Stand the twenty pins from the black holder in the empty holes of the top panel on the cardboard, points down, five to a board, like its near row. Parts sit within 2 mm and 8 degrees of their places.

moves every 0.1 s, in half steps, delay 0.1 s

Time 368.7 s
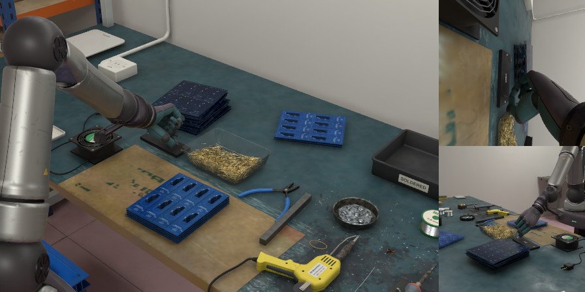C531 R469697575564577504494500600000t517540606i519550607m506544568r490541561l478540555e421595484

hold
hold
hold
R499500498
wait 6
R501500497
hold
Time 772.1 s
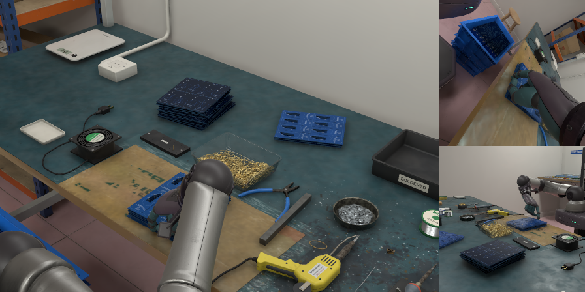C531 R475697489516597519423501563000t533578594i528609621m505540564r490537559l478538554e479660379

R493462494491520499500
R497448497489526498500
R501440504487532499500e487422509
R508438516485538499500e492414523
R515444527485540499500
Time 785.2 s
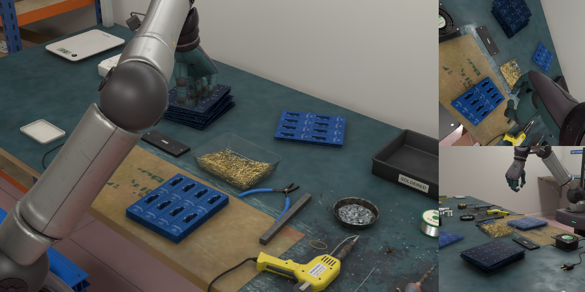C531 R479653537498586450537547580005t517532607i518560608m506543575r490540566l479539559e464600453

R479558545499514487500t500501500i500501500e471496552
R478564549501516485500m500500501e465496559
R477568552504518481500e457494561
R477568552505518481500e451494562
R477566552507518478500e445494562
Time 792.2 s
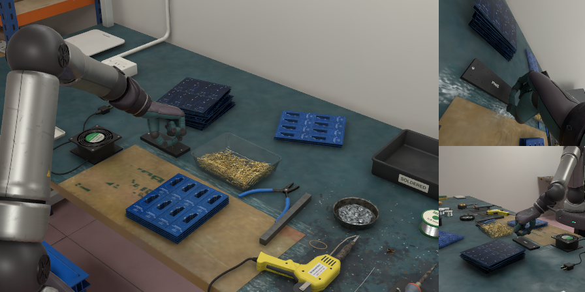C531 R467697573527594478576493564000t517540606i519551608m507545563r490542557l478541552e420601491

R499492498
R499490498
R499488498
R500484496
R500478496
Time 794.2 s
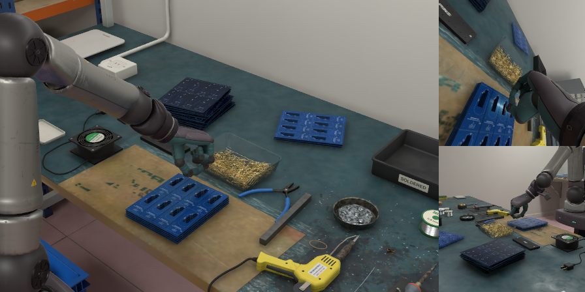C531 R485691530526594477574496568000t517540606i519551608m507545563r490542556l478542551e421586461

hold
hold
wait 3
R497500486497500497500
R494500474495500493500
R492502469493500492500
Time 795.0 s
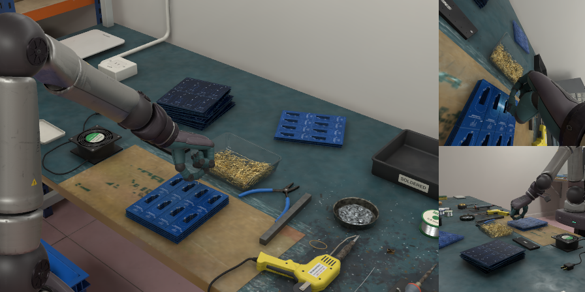C531 R484692528527593475574496568000t517540606i519551608m507545563r490542556l478542551e421585461

R493502471495500491500
R497504480
R497504486
hold
R499504496
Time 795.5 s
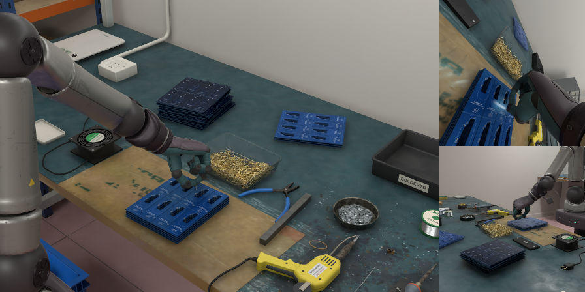C531 R483693524531591473573495568000t517540606i519551608m507545563r490542556l478542551e419585460

hold
R501506497
hold
hold
hold
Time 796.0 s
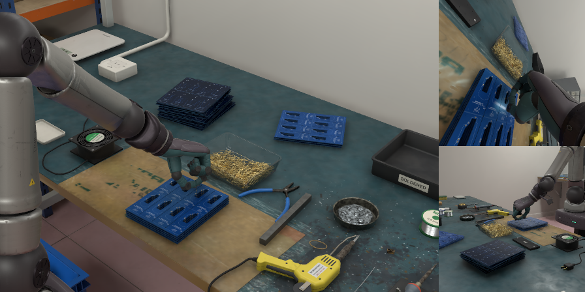C531 R484693524531591473573495568000t517540606i519551608m507545563r490542556l478542551e419585460

hold
hold
R499498498
R499496498
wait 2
R499500498
R499502498
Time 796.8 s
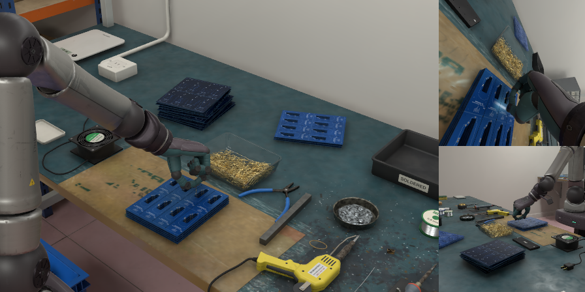C531 R483693524531591473573495568000t517540606i519551608m507545563r490542556l478542551e419585460

hold
hold
hold
hold
Ri503485489r500501500
hold
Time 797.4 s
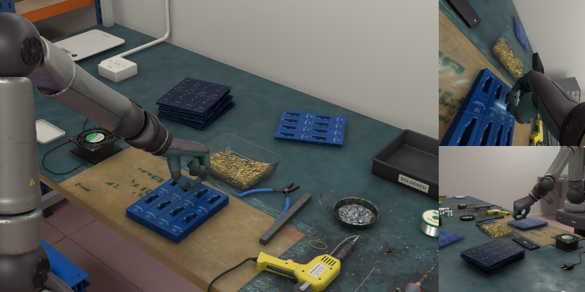C531 R483693524531591473573495568000t517540606i519551608m507545563r490543556l478542551e419585460

hold
R501498497
R501496497
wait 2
R499500498
R499502498
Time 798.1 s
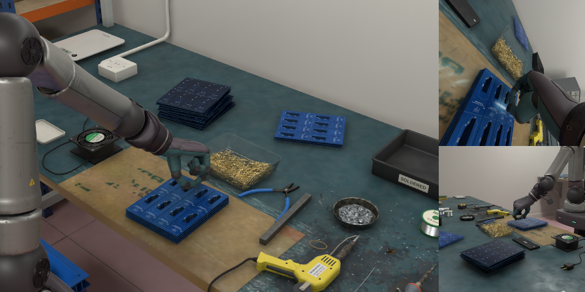C531 R483693524531591473573495568000t517540606i519551608m507545563r490543556l478542551e419585460

hold
R500502496
hold
hold
hold
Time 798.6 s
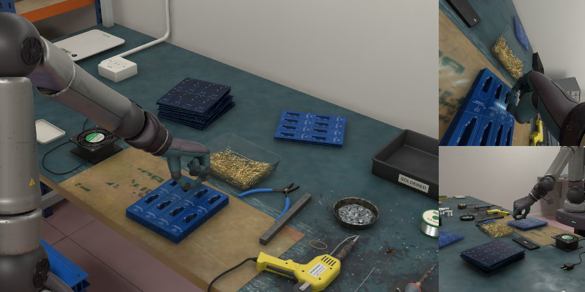C531 R483693524531591473573495568000t517540606i519551608m507545563r490543556l478542551e419585460

R499498498
R500494500
R504492509501500504500
R507490519505500507500
R510492526507500508500
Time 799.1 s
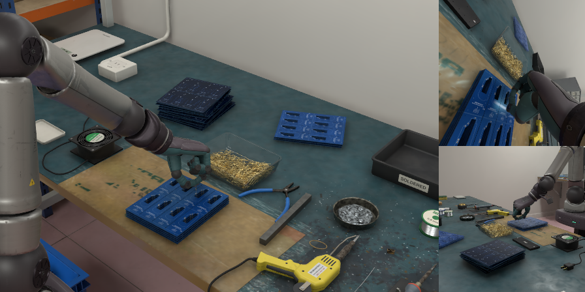C531 R484692525529592474573496568000t517540606i519551608m507545563r490543556l478542551e420585460

R509492529507500508500
R505496519
R502496510503498503500
hold
hold
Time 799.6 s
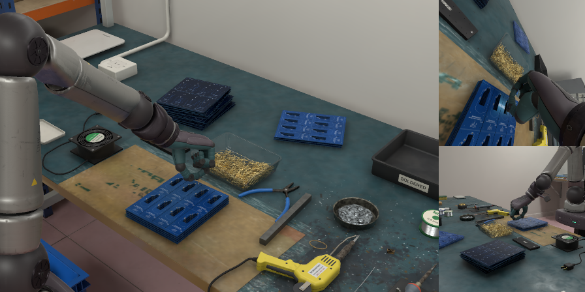C531 R485692530526594477573497568000t517540606i519551608m507545563r490543556l478542551e421586461

R501498497
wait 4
R500500496
hold
hold
hold
R497498486498500494500
R494498474494500490500
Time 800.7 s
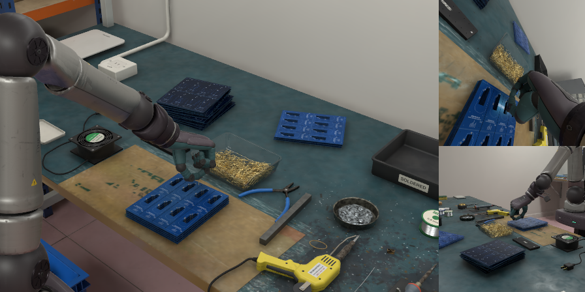C531 R485692529526594477573496568000t517540606i519551608m507545563r490543556l478542551e421586461

R492500467492500486500
R491502471493500488500
R494504479
R498504488
R500504494
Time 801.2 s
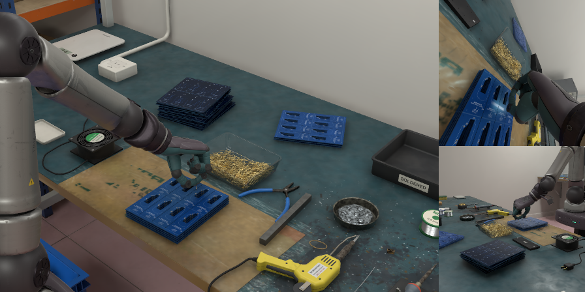C531 R484692524533590473573494568000t517540606i519551608m507545563r490543556l478542551e419585460

R499504496
R499504498
R499504498
hold
hold
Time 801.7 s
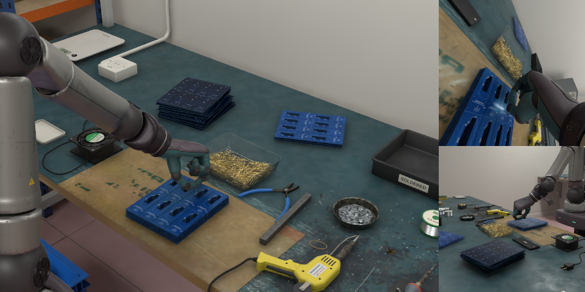C531 R484693524533590473573494568000t517540606i519551608m507545563r490543556l478542551e419585461

hold
hold
hold
R501496497
R502494499
R503492507501500504500
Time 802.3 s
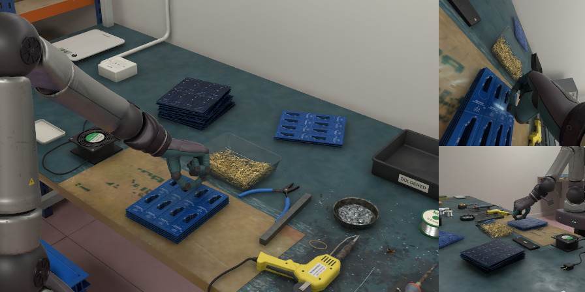C531 R484693524533590473573494568000t517540606i519551608m507545563r490543556l478542551e419585460

R505492519505500509500
R508492527507500512500
R509494529507500512500
R507496519505500509500
hold
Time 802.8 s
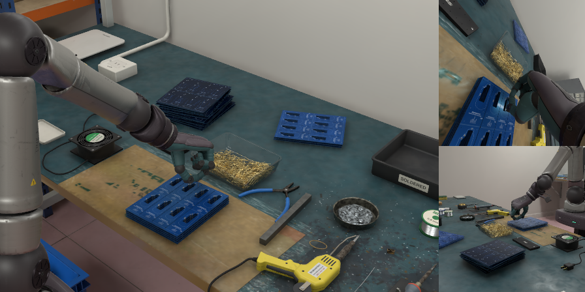C531 R485692529526593476573497568000t517540606i519551608m507545563r490543556l478542551e421586461

R500498500
hold
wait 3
R496498484498500494500
R492498473496500491500
R490500468493500488500
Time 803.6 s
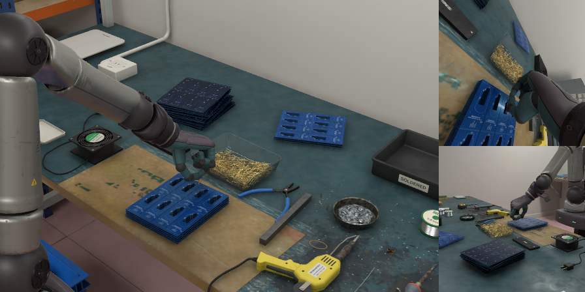C531 R485692529527593476573496568000t517540606i519551608m507545563r490543556l478542551e420585461

R491502471494500490500
R494504479t502515491i503485488
R497504486499500496500
hold
R499504498
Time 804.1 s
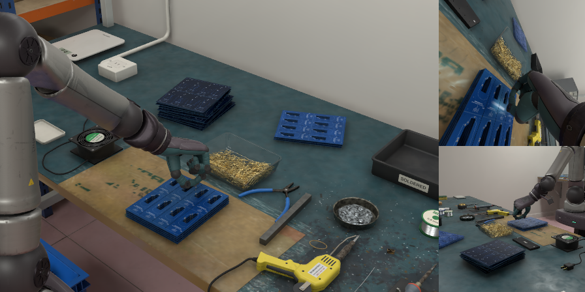C531 R483693524533591473573494568000t517540606i519551608m507545563r490543556l478542551e419585460

hold
R499504498
hold
hold
hold
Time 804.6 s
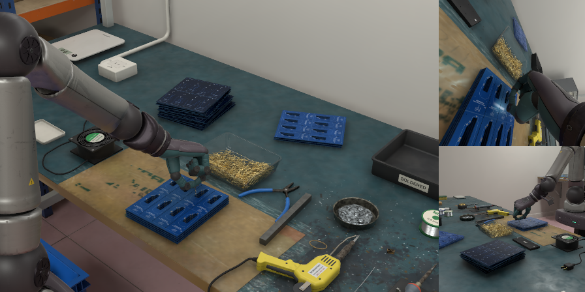C531 R483693524533591473573494568000t517540606i519551608m507545563r490543556l478542551e419585460

hold
hold
R501496497
R502494499
R504492509501500504500
R508492521505500509500
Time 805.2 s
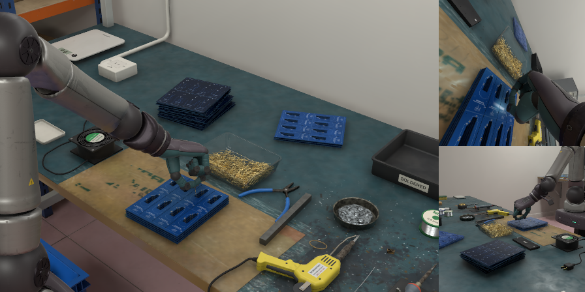C531 R483693524533591473573494568000t517540606i519551608m507545563r490543556l478542551e419585460

R511492528507500512500
R511494528507502512500
R507494519
R504496509
R500498500501500502500
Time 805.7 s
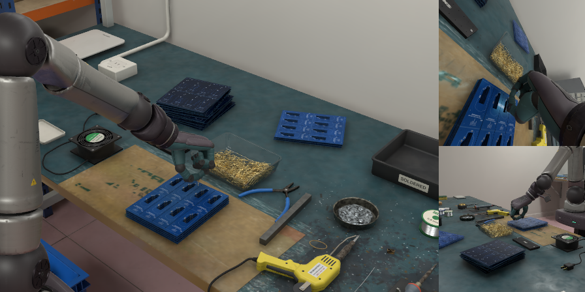C531 R485692529526594476574497568000t517540606i519551608m507545563r490543556l478542551e421586462

hold
hold
hold
hold
R497498486498500494500
R493498475493500488500
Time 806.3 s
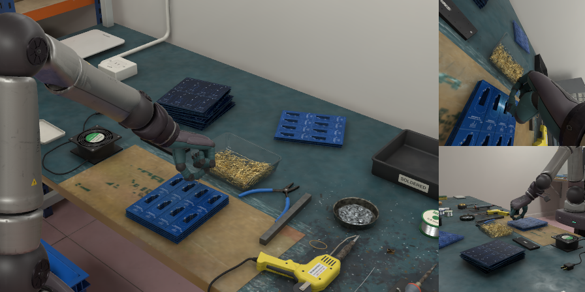C531 R485692529526594476574497568000t517540606i519551608m507545563r490543556l478542551e421586461

R489500470492500486500
R489502472493500488500
R494504479495500491500
R497504486
R499504492
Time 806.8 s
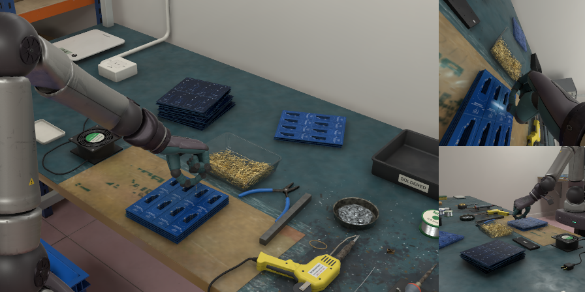C531 R483692524534590472573494568000t517540606i519551608m507545563r490543556l478542551e418585460

R499504496
R499504498
R499504498
hold
hold
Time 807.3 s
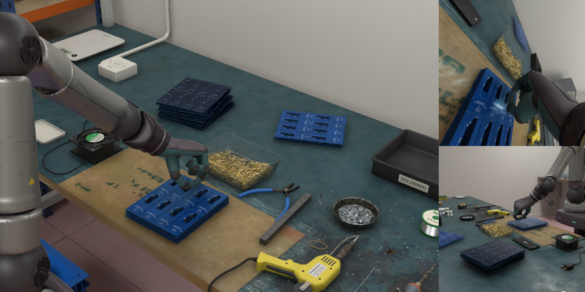C531 R483693524534590472573494568000t517540606i519551608m507545563r490543556l478542551e418585461

R501500497
hold
hold
R499496498
R500492500501500502500
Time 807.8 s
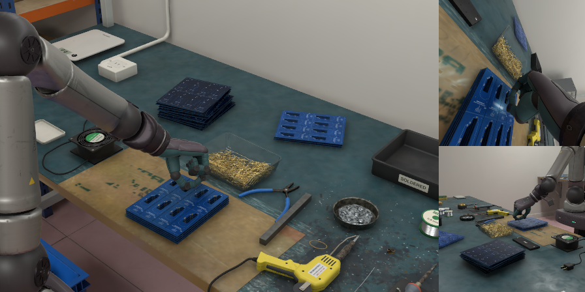C531 R483693524534590472573494568000t517540606i519551608m507545563r490543556l478542551e418585461

R503492507504500505500
R509492518506500510500
R510494526509500513500
R511492528509498513500
R507494519
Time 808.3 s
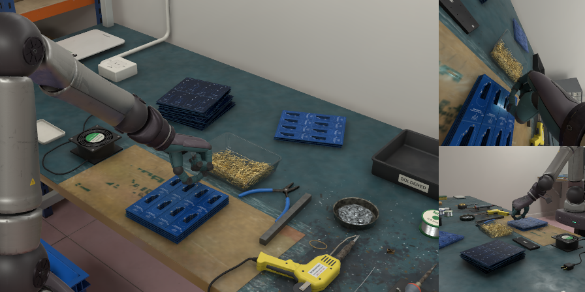C531 R484692528527593476573496568000t517540606i519551608m507545563r490543556l478542551e420586461

hold
hold
hold
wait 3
R497500486497500497500
R495500476493500492500
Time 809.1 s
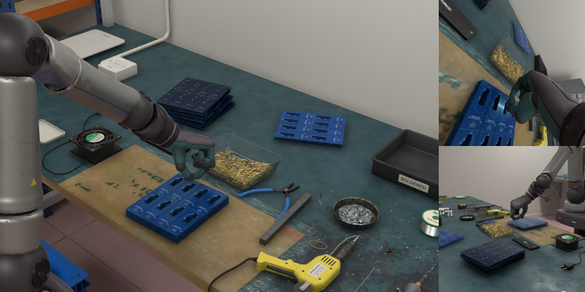C531 R485692529527593476573497568000t517540606i519551608m507545563r490543556l478542551e421586461

R492502469492500490500
R493502471493500492500
R496502478496502495500
R497504486
R500504494499500498500
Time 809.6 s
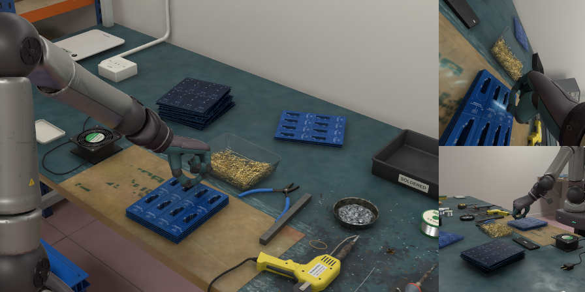C531 R484692524531591472573496568000t517540606i519551608m507545563r490543556l478542551e419585460

hold
R499504498
R499504498
hold
hold
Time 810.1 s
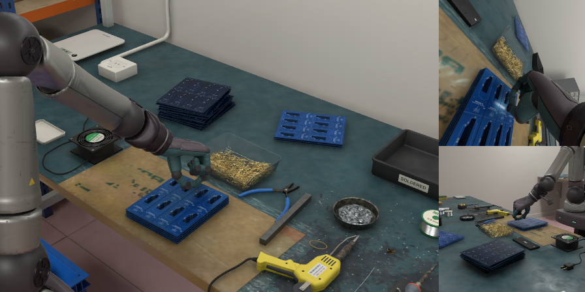C531 R484693524531591472573496568000t517540606i519551608m507545563r490543556l478542551e419585461

hold
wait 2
R501496497
R500492500
R503490507503500503500
R505492519507500508500
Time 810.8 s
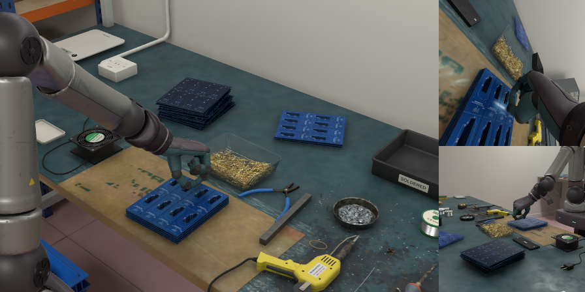C531 R484692524531591472573496568000t517540606i519551608m507545563r490543556l478542551e419585460

R508494527508500510500
R508494527508500510500
R505494519507500506500
hold
hold
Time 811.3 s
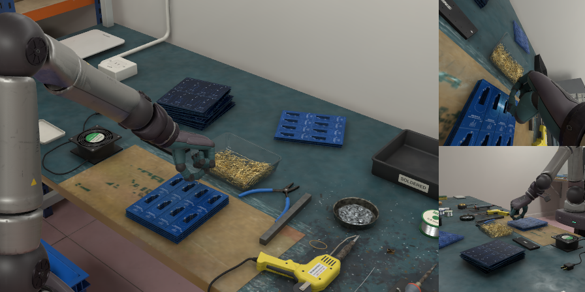C531 R485692530526594477573497568000t517540606i519551608m507545563r490543556l478542551e421586461

hold
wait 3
R497500486497500497500
R493500475493500492500
R490502469492500490500
R491502471492500490500
